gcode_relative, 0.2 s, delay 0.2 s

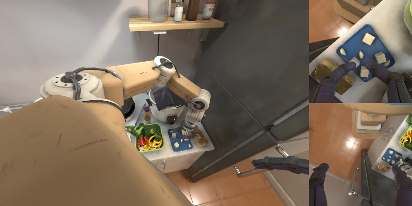R 260 -85 473, 0 0 -100, 0 100 0, 126, tips 0 -74 146, 0 74 147. L 383 200 87, -1 0 -100, -48 88 1, 17, tips 0 17 146, 0 -16 147. Base. Head 54 47. Camera 62 65 704, 39 55 -73, 81 -58 0

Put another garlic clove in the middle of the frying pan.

T2 G91 G1 X0.0 Y0.0 Z0.0 A0.4 B0.0 C0.0 S17.1
